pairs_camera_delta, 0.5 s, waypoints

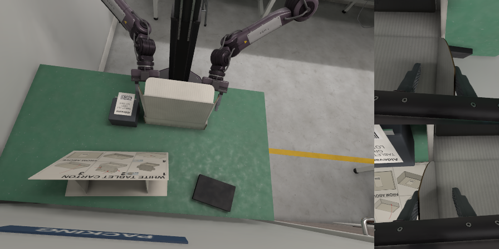R -175 -108 850, -4 97 23, 99 1 12, 54. L 96 -77 871, -20 95 22, 98 20 3, 54. Base. Camera 931, 11 -36 -93

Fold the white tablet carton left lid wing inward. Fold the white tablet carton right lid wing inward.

R: position x=-15 y=-52 z=-16 rotation rx=+1.0 ry=-5.4 rz=-11.5 grip=+28 | L: position x=+29 y=-48 z=-15 rotation rx=-1.8 ry=+6.4 rz=+12.2 grip=+28 | base forward=+0 left=+0 turn_left=+0.0
